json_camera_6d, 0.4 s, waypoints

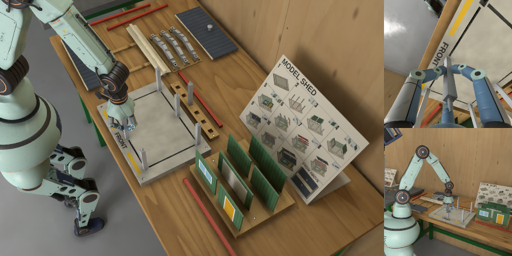R -235 -8 1413, 0 58 81, 86 -41 30, 11, tips 0 -12 146, 13 7 146, -11 7 146. Base. Camera 1218, 0 -59 -81
{"arm": {"position": [-0.235, -0.008, 1.413], "rotation": [-0.505, -0.701, 0.503, 0.863, -0.409, 0.297], "gripper": 0.011, "thumb": [0.000, -0.012, 0.146], "index": [0.013, 0.007, 0.146], "middle": [-0.011, 0.007, 0.146]}, "base": [0.000, 0.000, 0.000]}

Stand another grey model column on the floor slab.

{"arm": {"position": [-0.235, -0.004, 1.419], "rotation": [-0.506, -0.701, 0.503, 0.863, -0.410, 0.296], "gripper": 0.000, "thumb": [0.000, -0.004, 0.141], "index": [0.001, 0.002, 0.139], "middle": [0.001, 0.001, 0.140]}, "base": [0.000, 0.000, 0.000]}
